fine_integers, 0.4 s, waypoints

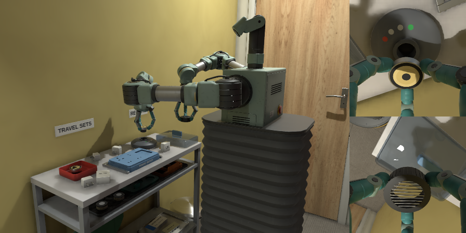R 427 -106 134, 0 0 -100, 100 7 0, 51, tips 0 -34 146, 29 16 146, -30 16 146. L 565 82 102, 5 0 -100, -11 99 0, 38, tips 0 26 146, 25 -15 146, -23 -14 145. Base. Camera -373 1147 472, 56 -80 -22, -82 -57 0
42675,-10576,13446,21431,22957,8,5096,0,-3385,14592,2876,1579,14613,-2956,1636,14587,56512,8194,10236,-1695,30843,0,3846,0,2572,14577,2489,-1459,14591,-2315,-1414,14550,0,0,0

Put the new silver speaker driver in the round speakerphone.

42677,-10635,13442,21427,22951,-8,3676,-100,-1189,13793,549,97,13606,-553,-53,13387,56117,8457,6621,-1694,30848,17,2353,0,767,13779,-37,104,13190,-21,-200,13352,-12,-28,-2
